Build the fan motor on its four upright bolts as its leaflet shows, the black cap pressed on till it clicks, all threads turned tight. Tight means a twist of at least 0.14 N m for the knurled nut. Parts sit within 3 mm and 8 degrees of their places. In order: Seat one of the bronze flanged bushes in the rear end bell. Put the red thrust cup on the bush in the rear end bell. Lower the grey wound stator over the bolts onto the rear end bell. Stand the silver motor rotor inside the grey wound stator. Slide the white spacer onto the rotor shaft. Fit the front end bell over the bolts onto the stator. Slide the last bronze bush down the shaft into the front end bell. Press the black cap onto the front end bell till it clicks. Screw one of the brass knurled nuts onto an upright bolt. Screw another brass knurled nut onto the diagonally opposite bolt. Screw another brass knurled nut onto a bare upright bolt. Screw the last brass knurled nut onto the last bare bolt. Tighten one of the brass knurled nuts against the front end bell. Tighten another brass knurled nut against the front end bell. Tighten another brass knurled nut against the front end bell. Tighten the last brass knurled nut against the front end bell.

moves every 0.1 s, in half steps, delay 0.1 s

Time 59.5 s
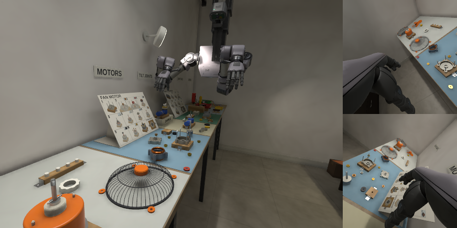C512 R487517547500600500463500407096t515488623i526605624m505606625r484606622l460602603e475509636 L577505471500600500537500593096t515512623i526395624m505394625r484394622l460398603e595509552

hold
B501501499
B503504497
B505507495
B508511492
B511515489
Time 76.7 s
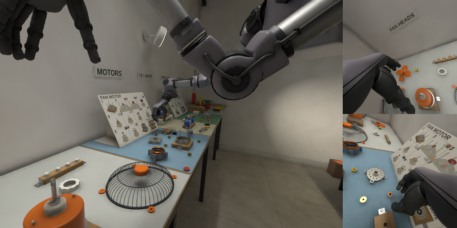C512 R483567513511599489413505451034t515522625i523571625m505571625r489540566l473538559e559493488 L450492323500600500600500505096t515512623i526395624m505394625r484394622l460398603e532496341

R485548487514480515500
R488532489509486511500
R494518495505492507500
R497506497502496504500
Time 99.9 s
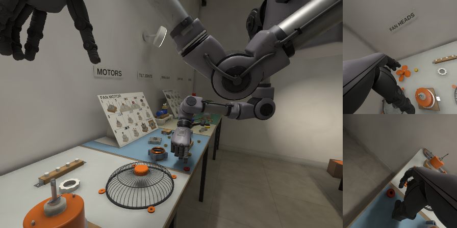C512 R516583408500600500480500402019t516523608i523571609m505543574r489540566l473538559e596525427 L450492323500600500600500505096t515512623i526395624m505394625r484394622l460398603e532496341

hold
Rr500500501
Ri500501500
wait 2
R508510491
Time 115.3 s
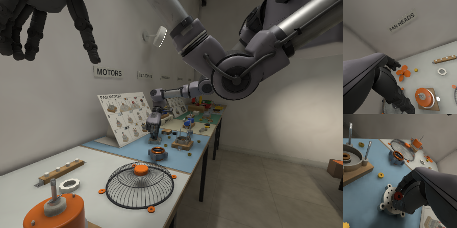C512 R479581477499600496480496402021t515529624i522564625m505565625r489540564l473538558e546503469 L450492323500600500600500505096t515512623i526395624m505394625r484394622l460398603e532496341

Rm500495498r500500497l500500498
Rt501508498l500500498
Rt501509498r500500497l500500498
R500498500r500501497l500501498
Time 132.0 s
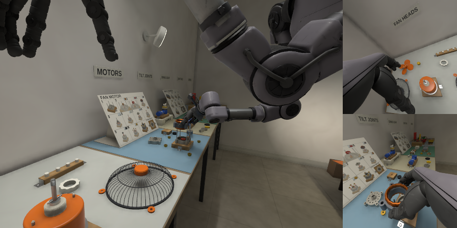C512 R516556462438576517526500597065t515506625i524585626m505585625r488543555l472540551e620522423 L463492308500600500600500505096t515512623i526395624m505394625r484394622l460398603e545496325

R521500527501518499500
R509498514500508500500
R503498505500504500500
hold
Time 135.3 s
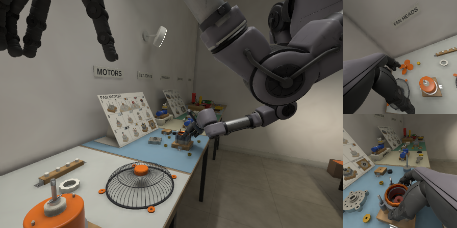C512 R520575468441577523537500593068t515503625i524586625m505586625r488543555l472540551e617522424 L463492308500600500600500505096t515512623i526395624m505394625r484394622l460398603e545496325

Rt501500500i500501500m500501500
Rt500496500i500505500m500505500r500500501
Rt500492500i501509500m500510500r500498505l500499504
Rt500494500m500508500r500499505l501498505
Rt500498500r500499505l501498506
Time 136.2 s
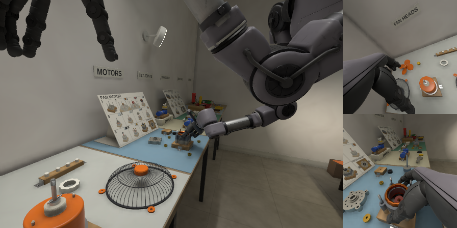C512 R520575468441577523537500593084t515497624i525596625m505597625r489541565l473538559e617522424 L463492308500600500600500505096t515512623i526395624m505394625r484394622l460398603e545496325

hold
R500482500
R500462500
R499448501
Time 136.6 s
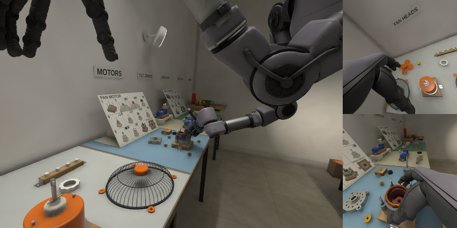C512 R520573468441577523537500593084t515498624i525596625m505597625r489540566l473537559e618522425 L463492308500600500600500505096t515512623i526395624m505394625r484394622l460398603e545496325

R499440501t500500501
R500438503
R505444510498500496500t500504500i500499500m500498500
R515464537497500489500t500508500i500495500m500494500
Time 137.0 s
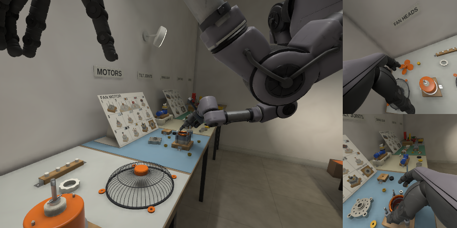C512 R520560468441577523537500593084t515497625i525596625m505597625r489540566l473537559e619521427 L463492308500600500600500505096t515512623i526395624m505394625r484394622l460398603e545496325

R522484568493500483500t500511500i499492500m500491500
R529494588492500479500t500511500i499490500m500490500
R532498593490500475500t500511500i499489500m500489500
R535500596490500472500t500510500i499489500m500489500
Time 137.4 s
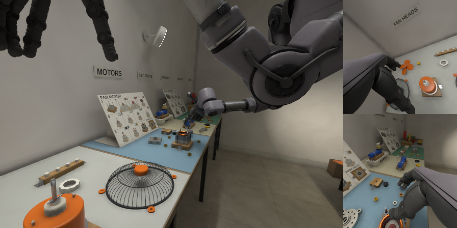C512 R524557480450584519536501593065t515508625i524588626m505588625r489540566l473537559e621515446 L463492308500600500600500505096t515512623i526395624m505394625r484394622l460398603e545496325

R535500596491500474500t500510500i499489500m500489500
R533500589492500476500t500509500i499489500m500489500
R529500582492500476500t500503500i500497500m500498500
R522500562495500482500t501518496i499490498m500491498r500500498l500501499
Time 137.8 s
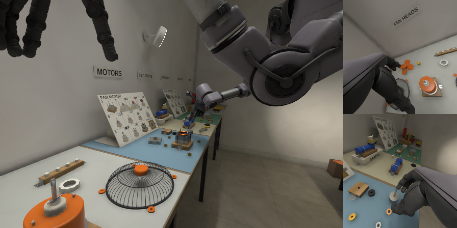C512 R533558500466593513536500593039t515520625i523574626m505574625r489540566l473537559e619494473 L463492308500600500600500505096t515512623i526395624m505394625r484394622l460398603e545496325

R514500542497500489500t500500499i500497500m500498500r500499500l500500501
R510502519497500495500t500501500i500498500m500499500r500500501l500500501
R503500505t501512497i499493499m500494499r500500499l500500499
Rt500498501i500501500m500500501r500500501l500501500
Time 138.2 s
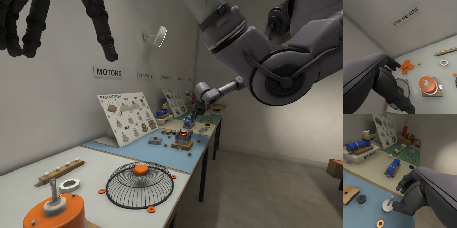C512 R536558510475596509536500593029t515526624i522569625m505570625r489540566l473537560e616482482 L463492308500600500600500505096t515512623i526395624m505394625r484394622l460398603e545496325

Rl500500501
Rm500503501r500500501l500500501
hold
hold
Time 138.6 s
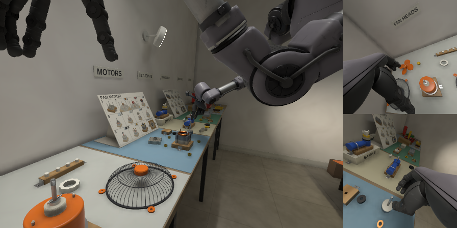C512 R536558510475597509536500593029t515525624i522569625m505569626r489540566l473538560e616482483 L463492308500600500600500505096t515512623i526395624m505394625r484394622l460398603e545496325

R496516502501502499500
R493532502
R493538499
R493532502t500502500i500499500m500498500
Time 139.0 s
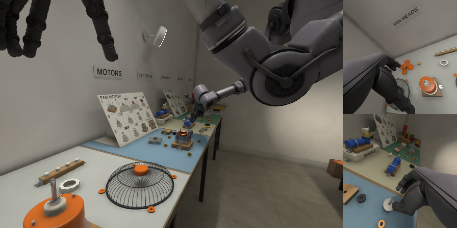C512 R535562510476597510537500593030t515524624i522569625m505569625r489540566l473538560e616489478 L463492308500600500600500505096t515512623i526395624m505394625r484394622l460398603e545496325

R493528505t500501500i500501500m500499500
R493524502t500509498i500496499m500496499r500500499l500500499
R497514500t500501500i500499500m500499500r500501500l500499500
R500506500t500501500i500501500r500501500
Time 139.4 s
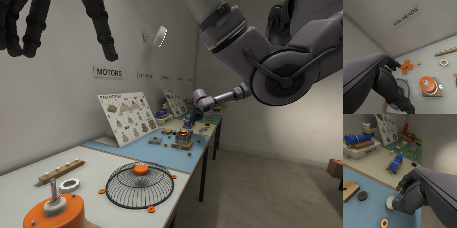C512 R534568511476597510537500593023t515529624i522568625m505566625r489540566l473538559e614498471 L463492308500600500600500505096t515512623i526395624m505394625r484394622l460398603e545496325

Rt501510497i500496499m500495498r500500499l500500499
Rt500499500i500500501m500499500r500499500l500501500
Rt500501501i500497501m500496501
Rt499498502i500498501l500500501
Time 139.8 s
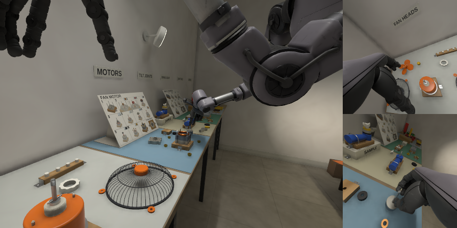C512 R534568511476597510537500593018t516532623i522567625m505564624r489540566l473538559e614498471 L463492308500600500600500505096t515512623i526395624m505394625r484394622l460398603e545496325

Ri499494500m500496500
Rt500504500i499494499m500494499
Rt500505500i499494500m500494500
Ri499495500
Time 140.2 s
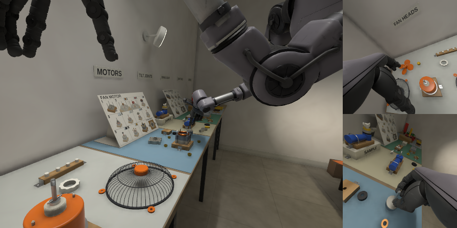C512 R534568511476597510537499593012t515533624i522561625m505559625r489540566l473538560e614498471 L463492308500600500600500505096t515512623i526395624m505394625r484394622l460398603e545496325

Rt500504500i500495500m500495500
Rt500504500i499494500m500495500
Rt500505500i499494500m500495500
Rt501506498i500496498m500498498
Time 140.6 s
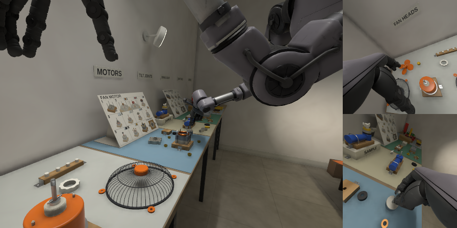C512 R534568511476597510537499593003t515537625i521556626m505553626r489540566l473538560e614498471 L463492308500600500600500505096t515512623i526395624m505394625r484394622l460398603e545496325

Rt502518492i499491495m500494495r500501498l500500498
Rt504528486i499486492m500490493r500500497
Rt504527486i499483492m500490494r500500497l500500497
Rt505524489i498481492r500500497
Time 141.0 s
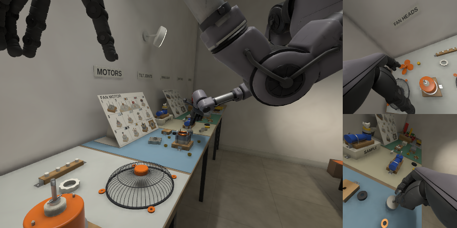C512 R534568511476597510537500593000t514542623i521557626m505548622r489540564l473538558e614499471 L463492308500600500600500505096t515512623i526395624m505394625r484394622l460398603e545496325

Rm500492496r500500497l500500498
Rr500500497l500500498
Ri498480492m500492496r500500497l500500498
hold
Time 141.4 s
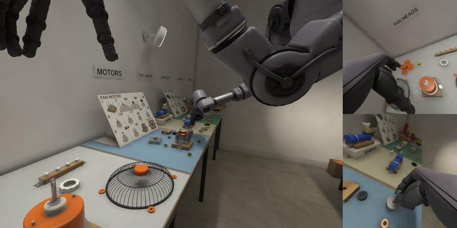C512 R534568511476597510537500593000t514541623i521557626m505547622r489540560l473538555e614499471 L463492308500600500600500505096t515512623i526395624m505394625r484394622l460398603e545496325

R500496500t505525488r500501497l500501498
R500482500
R499466499
R494456486500496500500t506526488i498480491m500492495r500501499l500501498
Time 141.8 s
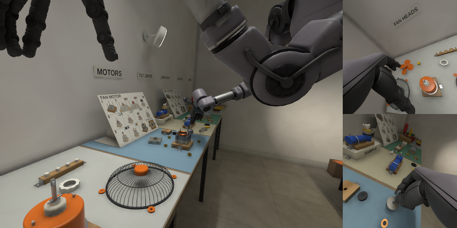C512 R534566511476597510537500593000t514541623i521556626m505547622r488541557l473538553e615497472 L463492308500600500600500505096t515512623i526395624m505394625r484394622l460398603e545496325

R488452465500492500500
R481454440499486499500
R474458424499482499500
R473460417500480500500
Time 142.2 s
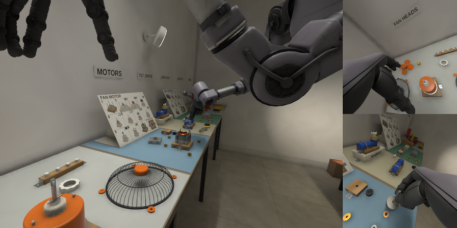C512 R531556501476597508529499596000t514541623i521556626m505547622r488542556l472539551e616492476 L463492308500600500600500505096t515512623i526395624m505394625r484394622l460398603e545496325

R473462417500480500500
R471460415500480500500
R471460418499482501500
R473462419499482501500i498479490m500491495r500501500l500501499
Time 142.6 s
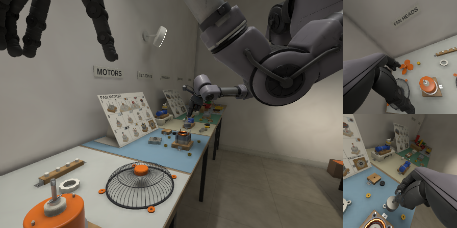C512 R525547483475597505515499599000t514541623i521556626m505546622r488542556l472539551e616503466 L463492308500600500600500505096t515512623i526395624m505394625r484394622l460398603e545496325

R476466428500482500500
R480474444500486500500
R487482464500492500500
R495490485500496500500
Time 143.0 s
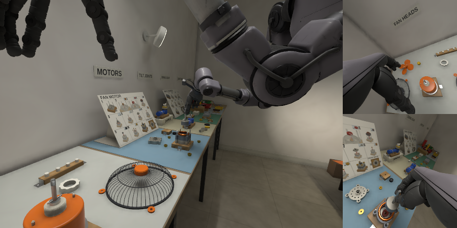C512 R521542470475597502505500600000t514541623i521556626m505546622r488543556l472540551e612515450 L463492308500600500600500505096t515512623i526395624m505394625r484394622l460398603e545496325

R498498496
hold
hold
R500512500500500503500
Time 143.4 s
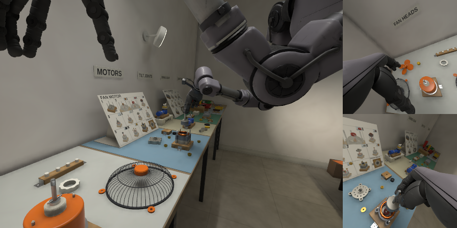C512 R520541467475597501503500600000t514541623i521556626m505546622r488543556l472540550e611516447 L463492308500600500600500505096t515512623i526395624m505394625r484394622l460398603e545496325

R501526499
R500534497503500503500
R497534497
R499532499
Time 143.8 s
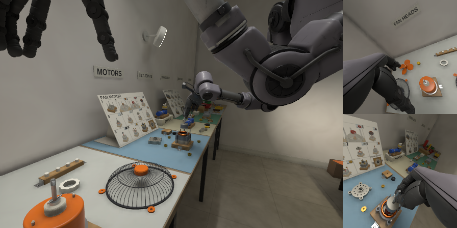C512 R520546467473596502503498600000t514541623i521556626m505546622r488543556l472540550e612518444 L463492308500600500600500505096t515512623i526395624m505394625r484394622l460398603e545496325

R500530500
R501530501
R500530500
R500526500
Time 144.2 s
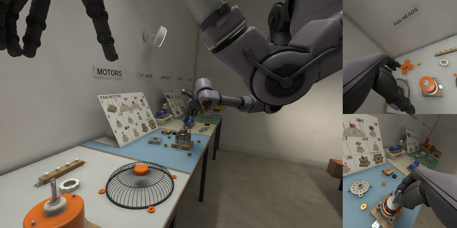C512 R520554467473596502503498600000t514541623i521556626m505546622r488543556l472540550e613519440 L463492308500600500600500505096t515512623i526395624m505394625r484394622l460398603e545496325

R500520500t507526488i498478490
R500516500
R500516500
R500516500
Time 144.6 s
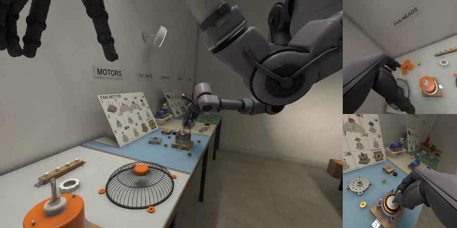C512 R520558467473596502503498600000t515541624i521556626m505545622r488543556l472540550e614520438 L463492308500600500600500505096t515512623i526395624m505394625r484394622l460398603e545496325

R500514500
R500508500
hold
hold
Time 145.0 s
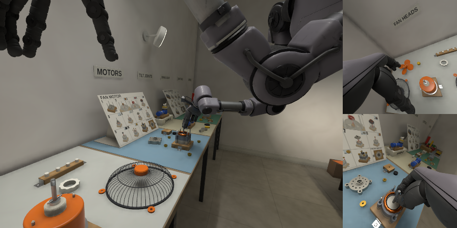C512 R520561467473596503503498600000t515541624i521556626m505545622r488543556l472540550e614520437 L463492308500600500600500505096t515512623i526395624m505394625r484394622l460398603e545496325

hold
R500502500t503514495i499488496m500496498
Rt500499500i500499500m500499500
Ri500501500m500501500
hold
Rt500500499i500501499m500501499
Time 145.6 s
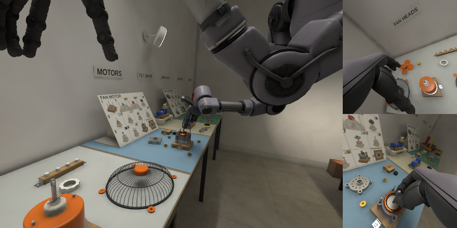C512 R520561467473596503503498600000t515538624i521557627m505546623r488543556l472540550e614520437 L463492308500600500600500505096t515512623i526395624m505394625r484394622l460398603e545496325

Ri500501500m500501500
Rt500496500i500505499m500505500
Rt500492501i501508499m500513502r500498504l500499504
Rt500489501i501508500m500517503r500499505
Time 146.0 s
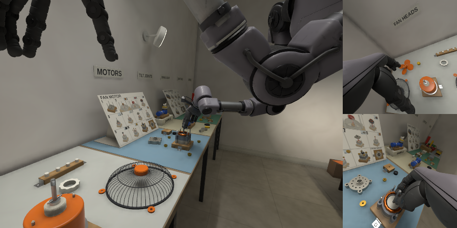C512 R520561467473596502503498600004t515536624i522560626m505550622r488543556l472540551e614520437 L463492308500600500600500505096t515512623i526395624m505394625r484394622l460398603e545496325

Rt500493500i500505500r500499505l500499504
Rt500496500m500507501r500499506l500499504
Rm500503500l500499504
Rl500499504
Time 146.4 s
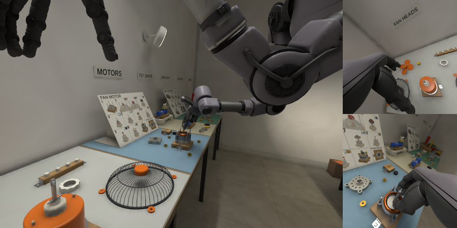C512 R520561467473596502503498600023t515528624i522567625m505565625r489541564l473539556e614520437 L463492308500600500600500505096t515512623i526395624m505394625r484394622l460398603e545496325

Rr500500502
hold
hold
R506480500
R511462499
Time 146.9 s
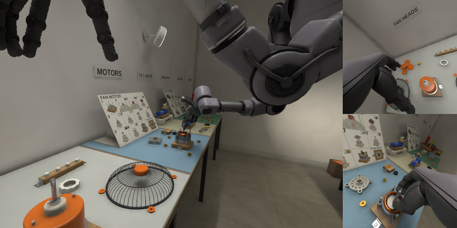C512 R520561467473596502503498600025t515527624i522567625m505566625r489540566l473538559e614520437 L463492308500600500600500505096t515512623i526395624m505394625r484394622l460398603e545496325

R514456505500496500500
R513460509500490497500t500498500i500502500m500503500
R510484519500480492500
R504508528501470490500
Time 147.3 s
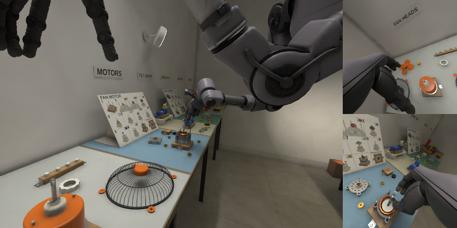C512 R523552468474597501497498600027t515526624i522568625m505567625r489540566l473538559e617517443 L463492308500600500600500505096t515512623i526395624m505394625r484394622l460398603e545496325

R503518532501466490500
R503520532501466490500
R502522534501464490500
R502526534502464489500
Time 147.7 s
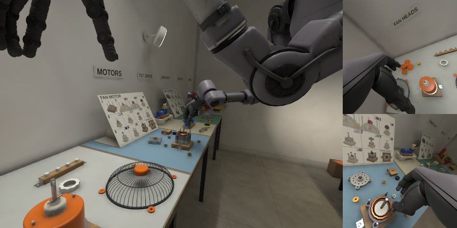C512 R524556474481598497475499597029t515525624i522569625m505569625r489540566l473538559e621507458 L463492308500600500600500505096t515512623i526395624m505394625r484394622l460398603e545496325

R502530534504464490500
R502534531504466490500
R502540531505466491500
R502544531505466491500
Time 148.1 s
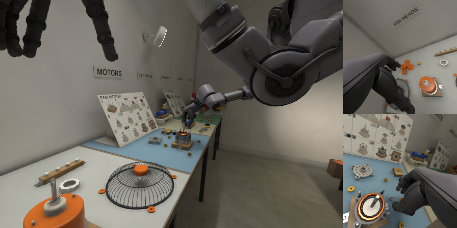C512 R524563482492600495448500585029t515525624i522569625m505569625r489540566l473538559e622498468 L463492308500600500600500505096t515512623i526395624m505394625r484394622l460398603e545496325

R503552530505466491500
R502552528507470493500
R503546521505476494500
R502534513503484497500
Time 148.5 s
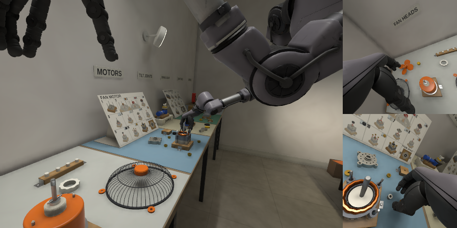C512 R525574489499600498429500570029t515525624i522569625m505569625r489540566l473538559e621499468 L463492308500600500600500505096t515512623i526395624m505394625r484394622l460398603e545496325

R500518506503492500500
hold
hold
hold
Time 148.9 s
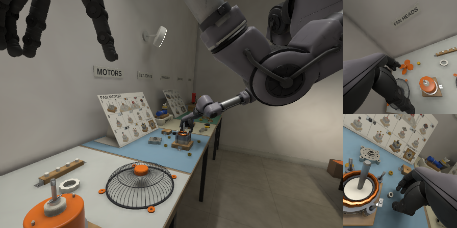C512 R525578490500600500425500566029t515525624i522569625m505569625r489540566l473538559e621501466 L463492308500600500600500505096t515512623i526395624m505394625r484394622l460398603e545496325

R487512499
R477524498
R477528496
R486528498t500502500i500498500m500499500
